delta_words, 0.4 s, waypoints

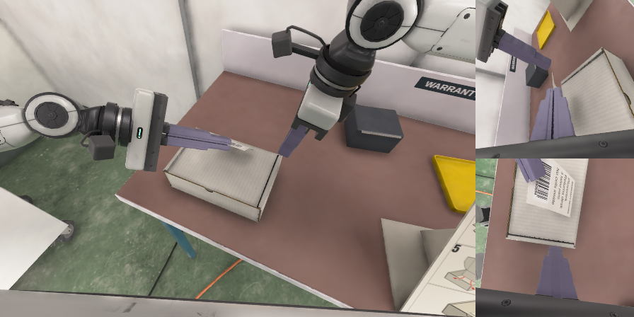R 98 339 276, -19 98 7, 39 1 92, 0. L -29 322 278, 89 42 17, -25 77 -59, 0. Head 3 53. Camera 493, 0 80 60, 100 0 0

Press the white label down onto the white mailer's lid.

R left 40 down 23 away 33 tipaway 1 L right 1 away 1 tipaway 0 close 1 E500500
